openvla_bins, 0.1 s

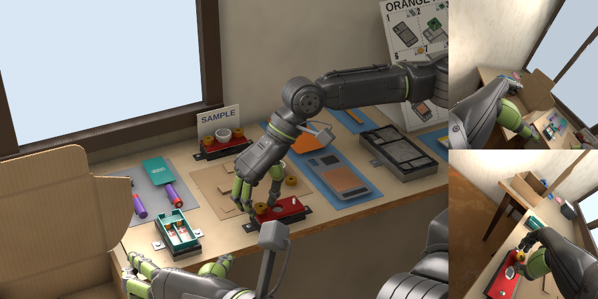R 69 105 1373, 5 83 55, -88 30 -37, 29, tips 15 25 124, 24 69 125, 6 69 125, -10 40 66, -21 39 60. L -54 140 895, -11 -18 98, 99 -1 11, 96, tips 15 12 123, 21 -106 124, 4 -106 125, -13 -107 122, -28 -104 102. Base. Camera 900, -4 -83 -56

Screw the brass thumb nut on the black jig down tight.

128 128 128 127 98 108 74 128 129 128 128 126 128 128 127 128 128 128 128 128 128 128 128 128 128 128 128 128 255 128 128 128 128 128 128 128 128 128 128 128 128 128 128 128 128 128 128
